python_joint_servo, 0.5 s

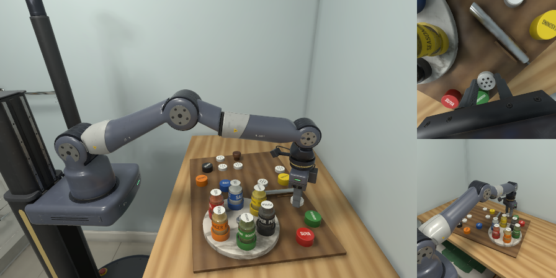R joints 2 77 20 0 82 20, 742 -22 59, 1 -1 -100, 38 93 0, 37. Torso joints 571. Base. Camera 550 -625 556, -11 90 -43, 99 9 -6
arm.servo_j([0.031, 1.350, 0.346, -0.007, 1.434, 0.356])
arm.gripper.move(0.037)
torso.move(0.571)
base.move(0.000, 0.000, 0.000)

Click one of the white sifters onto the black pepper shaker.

arm.servo_j([0.114, 1.051, 0.695, -0.006, 1.385, 0.273])
arm.gripper.move(0.024)
